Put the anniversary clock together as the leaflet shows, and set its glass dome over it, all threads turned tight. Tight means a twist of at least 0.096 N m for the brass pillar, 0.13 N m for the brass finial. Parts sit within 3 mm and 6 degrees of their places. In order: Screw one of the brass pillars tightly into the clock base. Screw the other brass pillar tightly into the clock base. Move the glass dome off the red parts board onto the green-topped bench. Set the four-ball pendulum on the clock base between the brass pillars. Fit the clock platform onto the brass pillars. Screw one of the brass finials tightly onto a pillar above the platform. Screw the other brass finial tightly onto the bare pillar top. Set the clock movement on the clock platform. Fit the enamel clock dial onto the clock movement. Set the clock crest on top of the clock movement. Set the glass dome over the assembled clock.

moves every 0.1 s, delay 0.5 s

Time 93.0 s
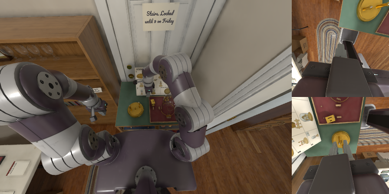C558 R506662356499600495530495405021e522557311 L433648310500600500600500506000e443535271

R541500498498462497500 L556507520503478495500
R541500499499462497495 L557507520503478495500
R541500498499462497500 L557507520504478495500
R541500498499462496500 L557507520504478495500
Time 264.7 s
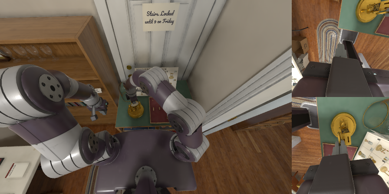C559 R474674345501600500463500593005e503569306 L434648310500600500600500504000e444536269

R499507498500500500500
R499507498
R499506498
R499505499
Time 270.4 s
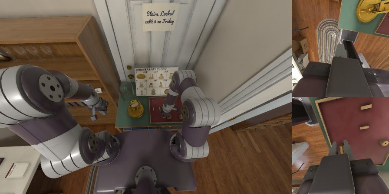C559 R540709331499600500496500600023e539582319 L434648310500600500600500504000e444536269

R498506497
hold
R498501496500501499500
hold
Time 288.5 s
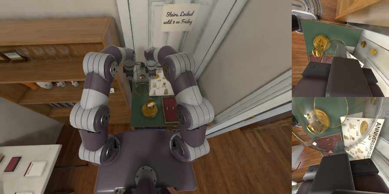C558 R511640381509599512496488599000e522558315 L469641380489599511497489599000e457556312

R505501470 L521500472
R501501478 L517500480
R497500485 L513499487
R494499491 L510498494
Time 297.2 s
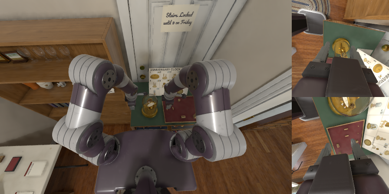C558 R538663338508599512496488599066e535548293 L474664336492599512497488599066e460547295

done
